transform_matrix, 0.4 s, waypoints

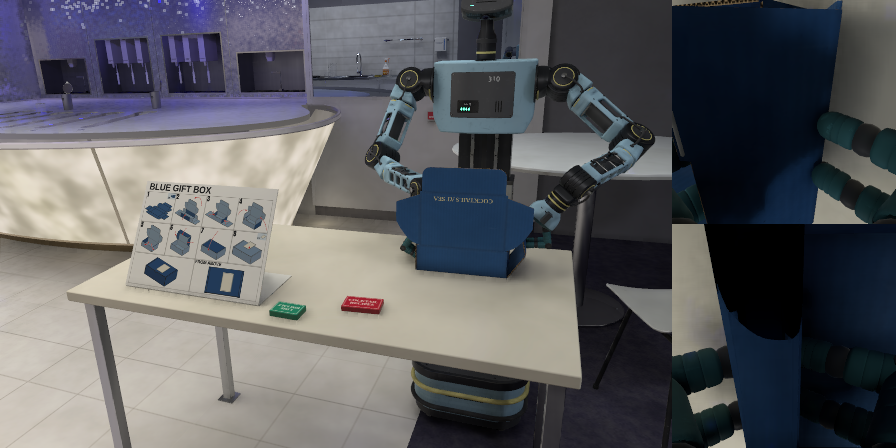R 441 -114 -3, 1 -2 -100, -2 100 -2, 4, tips 19 -11 109, 19 10 108, -19 10 109, -19 -10 109. L 436 150 81, 1 -62 -78, -3 78 -62, 36, tips 19 26 110, 19 -26 111, -19 -26 111, -19 26 110. Base. Camera 1901 186 612, -88 -35 -32, -35 94 -4
right matrix: -1.000 -0.022 0.008 0.441 -0.022 1.000 -0.019 -0.114 -0.007 -0.019 -1.000 -0.003; gripper: 0.004; thumb: 0.019 -0.011 0.109; index: 0.019 0.010 0.108; middle: -0.019 0.010 0.109; ring: -0.019 -0.010 0.109
left matrix: -1.000 -0.028 0.009 0.436 -0.028 0.782 -0.622 0.150 0.011 -0.622 -0.783 0.081; gripper: 0.036; thumb: 0.019 0.026 0.110; index: 0.019 -0.026 0.111; middle: -0.019 -0.026 0.111; ring: -0.019 0.026 0.110
base: 0.000 0.000 0.000

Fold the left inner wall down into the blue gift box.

right matrix: -1.000 -0.021 0.002 0.441 -0.021 1.000 -0.022 -0.115 -0.002 -0.022 -1.000 -0.015; gripper: 0.000; thumb: 0.019 -0.007 0.106; index: 0.019 0.005 0.105; middle: -0.019 0.004 0.104; ring: -0.019 -0.004 0.104
left matrix: -1.000 -0.026 0.007 0.438 -0.024 0.738 -0.675 0.120 0.012 -0.675 -0.738 0.104; gripper: 0.037; ring: -0.019 0.027 0.111
